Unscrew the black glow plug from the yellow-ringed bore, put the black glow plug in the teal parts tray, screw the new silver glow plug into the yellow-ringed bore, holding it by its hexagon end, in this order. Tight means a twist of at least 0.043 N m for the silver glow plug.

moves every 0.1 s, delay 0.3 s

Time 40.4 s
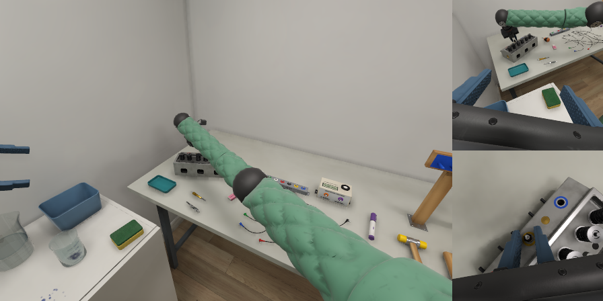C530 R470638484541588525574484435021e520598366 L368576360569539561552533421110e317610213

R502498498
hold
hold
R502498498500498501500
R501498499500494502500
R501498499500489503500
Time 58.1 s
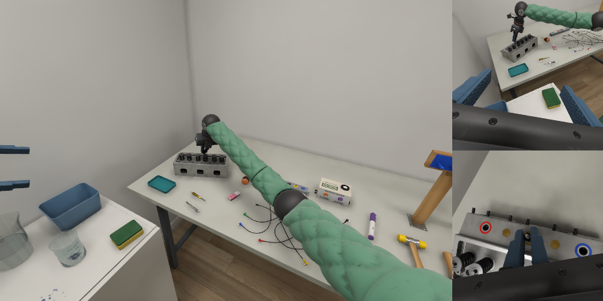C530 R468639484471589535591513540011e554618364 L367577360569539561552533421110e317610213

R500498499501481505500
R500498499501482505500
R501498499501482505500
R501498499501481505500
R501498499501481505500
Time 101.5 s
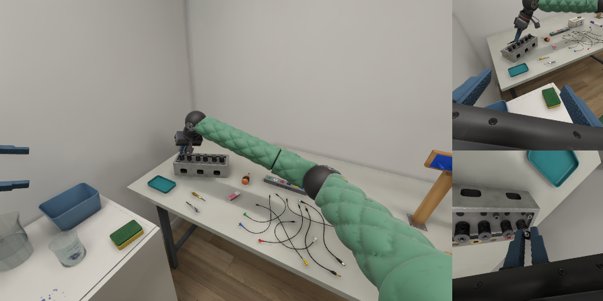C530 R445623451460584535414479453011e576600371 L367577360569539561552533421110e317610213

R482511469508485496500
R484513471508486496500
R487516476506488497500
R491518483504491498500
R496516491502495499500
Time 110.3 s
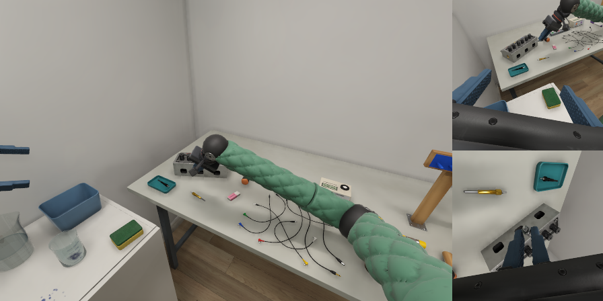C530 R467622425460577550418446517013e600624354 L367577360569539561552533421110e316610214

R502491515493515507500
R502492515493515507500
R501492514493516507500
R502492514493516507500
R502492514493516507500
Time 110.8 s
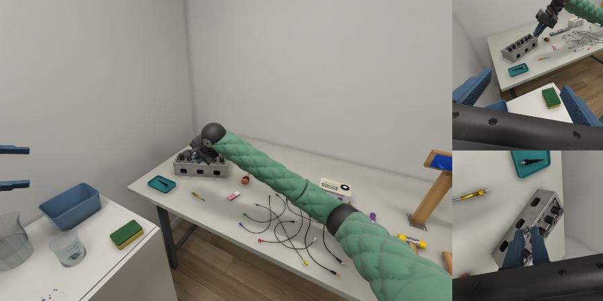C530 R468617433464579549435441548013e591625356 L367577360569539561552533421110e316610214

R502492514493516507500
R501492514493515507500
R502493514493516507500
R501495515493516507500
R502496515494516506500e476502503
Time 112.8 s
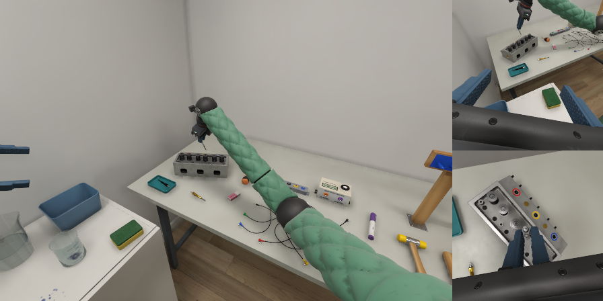C530 R469612467482588544559474576013e554624361 L368576360569539561552533421110e317610213

R501501514496518506500
R502503514497517505500
R502503514497517505500
R502503514497517506500
R502503514498518506500
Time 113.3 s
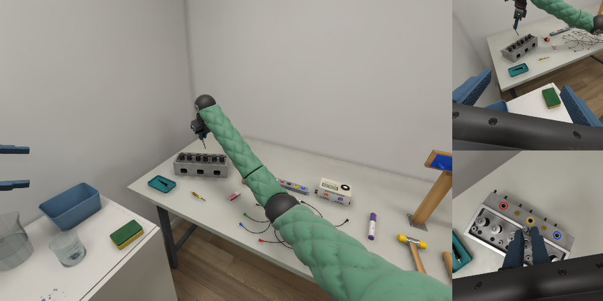C530 R469613476486590542584488553013e545620362 L368576360569539561552533421110e317610213

R501504513498518505500
R502504513497517505500
R502505512497515505500
R501509507498512504500
R502512503499509502500
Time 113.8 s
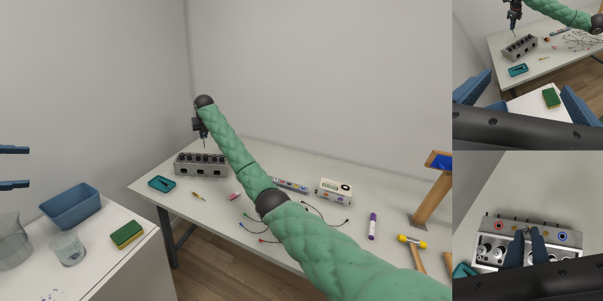C530 R469616484491591540597500523013e537616363 L368576360569539561552533421110e317610213

R501511500
R500506498500501501500
R501503497
hold
hold
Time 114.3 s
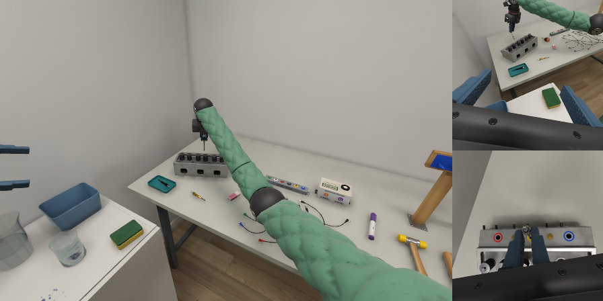C530 R469622486493592539599504509013e534616362 L368576360569539561552533421110e317610213

hold
R501500499
R501503498
R501509497
R501513496
R501515495
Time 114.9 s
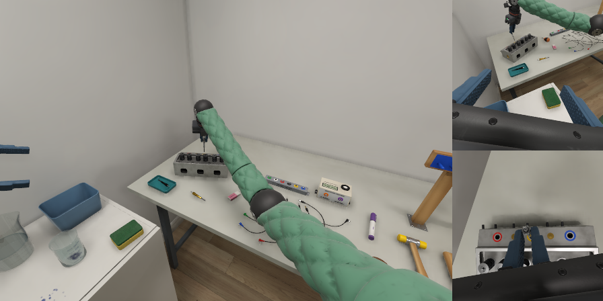C530 R469624486492592539599504509013e534617362 L368576360569539561552533421110e317610213

R501515495
R501515495
R501515494
R501514494
R501511496
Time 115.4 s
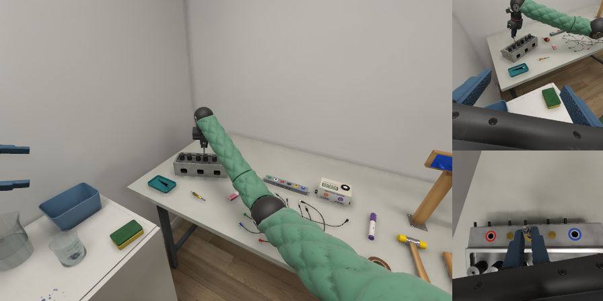C530 R469632484492592539599504509013e535623359 L368576360569539561552533421110e317610213

R501508497
R501504497
R501501498
hold
hold
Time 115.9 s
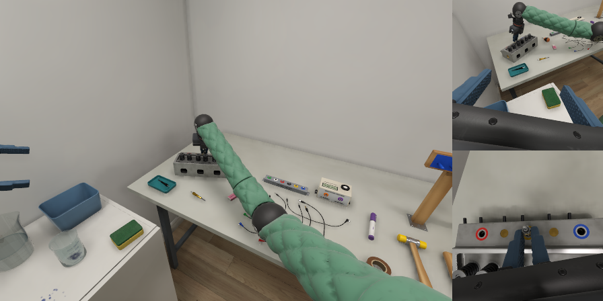C530 R469639482492592539599504509013e536627357 L368576360569539561552533421110e317610213

hold
R501497500500503499500
R501497500500506498500
R501498500501509498500
R501498499501511497500
R501498499500513497500
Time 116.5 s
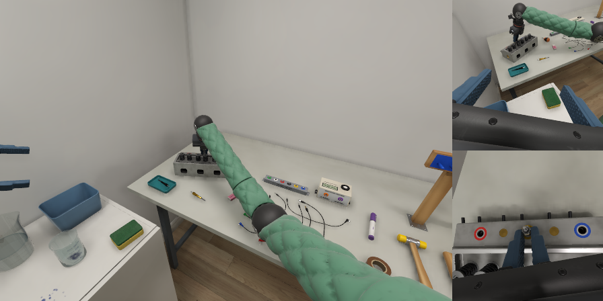C530 R469639482495592539600503506013e535626357 L368576360569539561552533421110e317610213

R501498499500512497500
R501498499500510498500
R501498499500508499510
R501498499500504499508
hold
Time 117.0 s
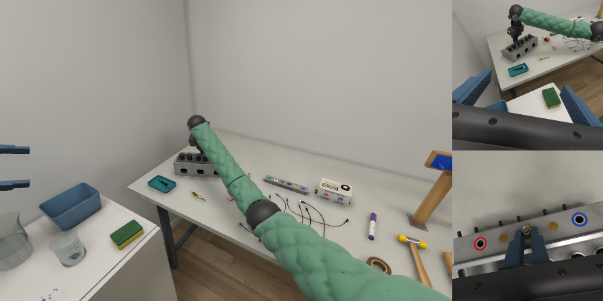C530 R469639482509592539599497485013e530623358 L368576360569539561552533421110e317610213

hold
R501498499
R501496500501497501500
R501493501501492503500
R502493502501487504500
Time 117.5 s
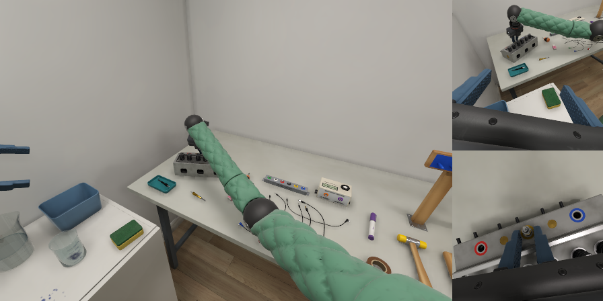C530 R469639482512592538598496480021e529622358 L368576360569539561552533421110e317610213

R502493502501484505500
R502495501501483505500
R502496501501482505497
R501498500500482505500
R500498500500482505500
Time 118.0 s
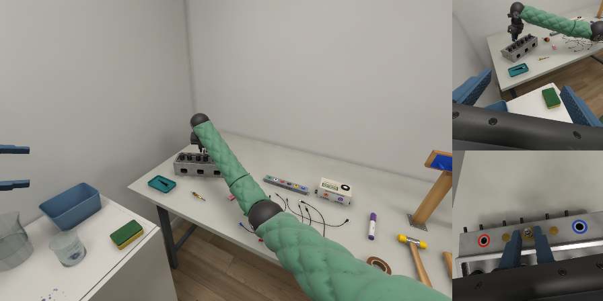C530 R469637483496591541600503504021e534625357 L368576360569539561552533421110e317610213

R501498500501482505500
R502498500501483505500
R501498500500483505500
R500497500500482505500
R500497500500482505500
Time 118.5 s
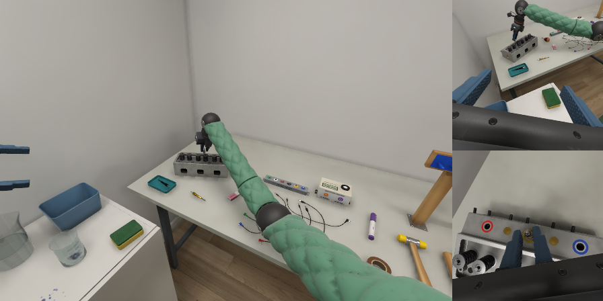C530 R469637484476590537593511534018e539627357 L368576360569539561552533421110e317610213

R501498500500482505500
R501498499501482505500
R501498499501483505500
R500498499500483505500
R500499499500482505500
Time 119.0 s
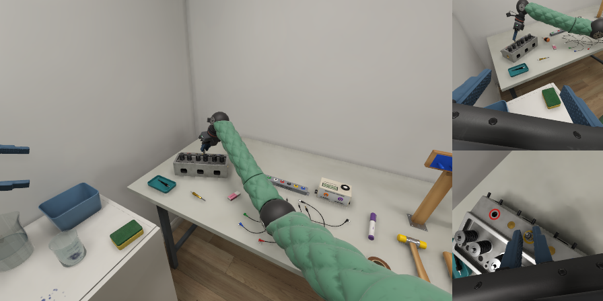C530 R468636484457587525575518564018e542625359 L368576360569539561552533421110e317610213

R500501498500482505500
R500502497500483505500
R500501497501483505500
R500502497501483505500
R500501498500485504500
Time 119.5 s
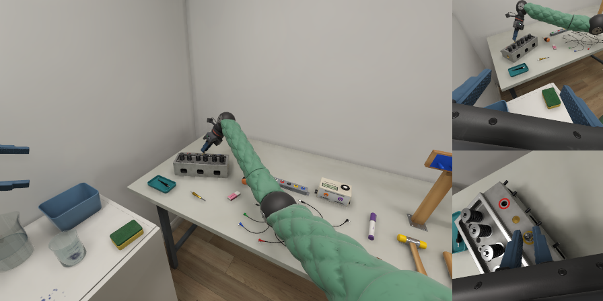C530 R468637484442581507544524586018e542617363 L368576360569539561552533421110e317610213

R500498498500490503500
R501497498500495502500
hold
hold
R501499498500500500483
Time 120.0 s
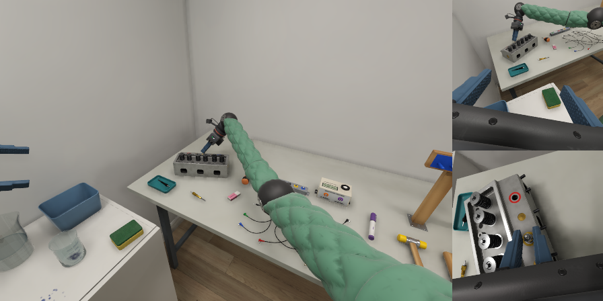C530 R467638483437577493522526594018e540610366 L368576360569539561552533421110e317610213

hold
hold
hold
hold
R501498499500504499500
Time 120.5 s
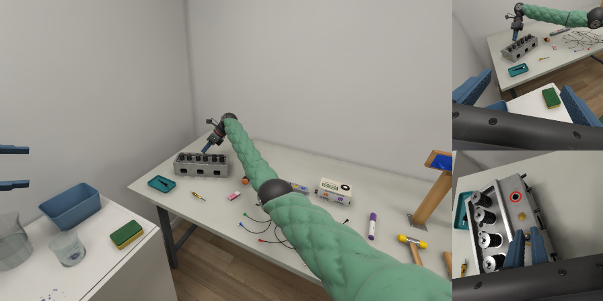C530 R467638483437577493521526594011e540609366 L368576360569539561552533421110e317610213

R501498499500509497500
R501498500500514496500
R501498500500517496500
R502498500500518496500
R502498500500519496500
R502498500499519496500
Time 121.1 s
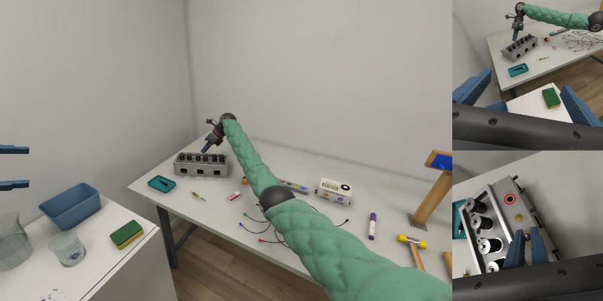C530 R467638484441581505541524588011e542617363 L368576360569539561552533421110e317610213

R501498500499519495500
R501498500500518496500
R502498500500518496500
R502498500499519496500
R502498499499519496500e493497500
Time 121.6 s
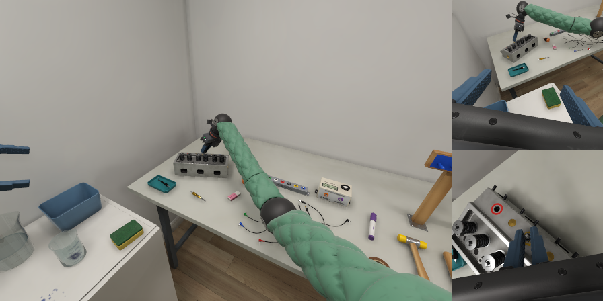C530 R468638484455586523571519568011e543624359 L368576360569539561552533421110e317610213

R502498499500519496500
R502498499500518496500
R502498499499518496500
R502498499499518495500
R502498499499519495500
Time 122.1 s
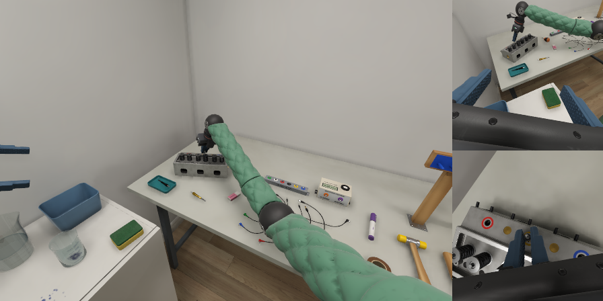C530 R468639484474590536592512537011e541626358 L368577360569539561552533421110e317610213

R502498499500519496500
R502498499500518496500
R502498499499518496500
R502498499499519495500
R502498499500518496500
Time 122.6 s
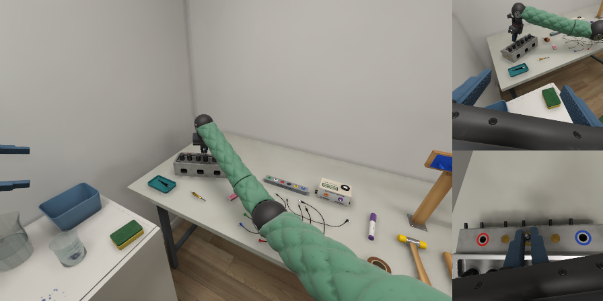C530 R469639485496591541600503503011e535624358 L368577360569539561552533421110e317610213

R502498498500518496500
R502498498499518496500
R502498498499518496500
R502498498500518496500
R502498498500518495500
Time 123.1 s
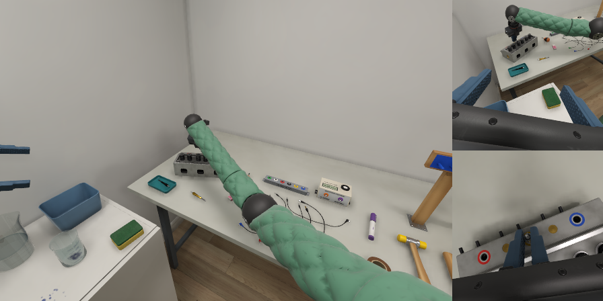C530 R470639485518591538595494470011e528619359 L368577360569539561552533421110e317610213

R502498498499518495500
R501498498500515497500
R502498497500511498500
R502498497500506499500
hold
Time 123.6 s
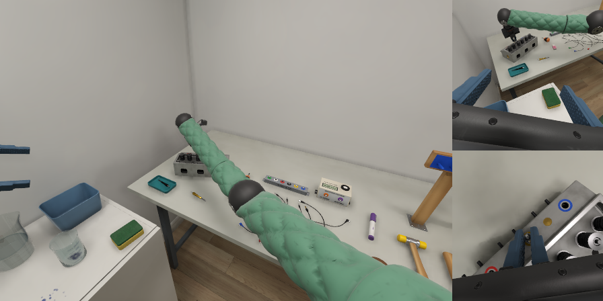C530 R470639485539588527577485438011e516604362 L368577360569539561552533421110e317610213

hold
R501498498500500501510
R501498498500500500509
hold
hold
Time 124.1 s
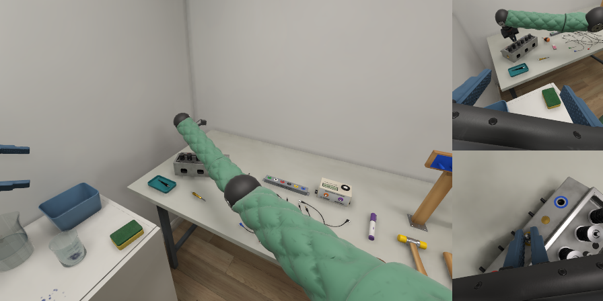C530 R470639484541588524574484434017e514602362 L368577360569539561552533421110e317610213

R502498498500499501500
R502496499500495502500
R502494500500491503500
R501493501500487504500
R500493501501483505500
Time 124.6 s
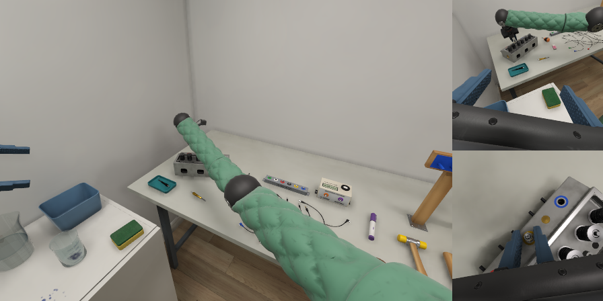C530 R470638484539588526576485437020e515604362 L368577360569539561552533421110e317610213

R500496500501481505500
R501498500500481505497
R500498500500482505500e512507500
R501499499501482505500
R500499499501482505500
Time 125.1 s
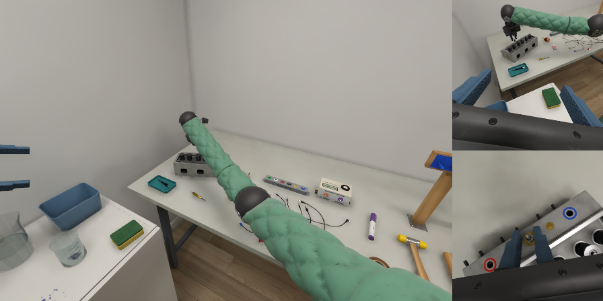C530 R470636485522591536593492463020e524614360 L368577360569539561552533421110e317610213

R500498499500481505500
R500498499500481506500
R500498499500482506500
R501499499500481505500
R500498499501481505500
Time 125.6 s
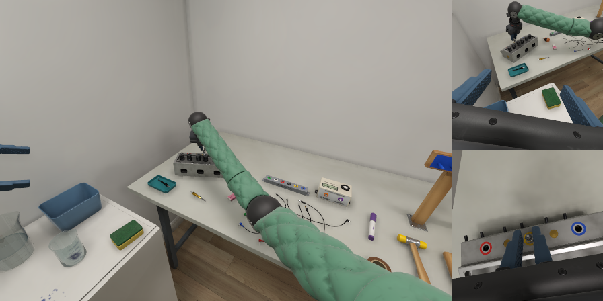C530 R469636485499591541600501498017e533622359 L368577360569539561552533421110e317610213

R500499499501481506500
R500498499500482506500
R501498499500482505500
R500498499501481505500
R500499498501482505500
